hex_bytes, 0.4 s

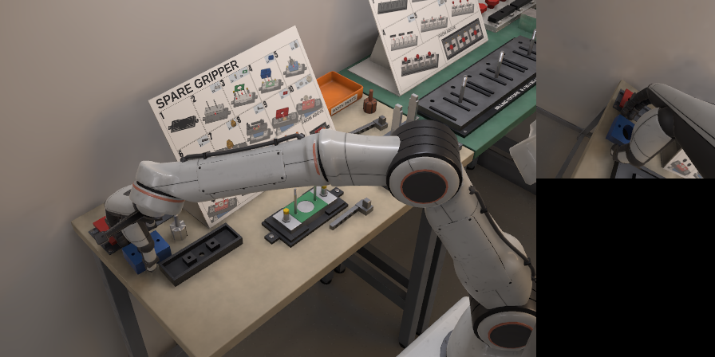R -299 909 805, 0 100 1, -62 -1 79, 72, tips 21 20 177, 34 113 178, 9 113 178, -14 57 94, -31 56 84. Base. Camera 942, -3 67 74, 100 4 0

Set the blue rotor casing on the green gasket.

7FA7F7827800800800782800800800800800800800800800800800800800800800800800800
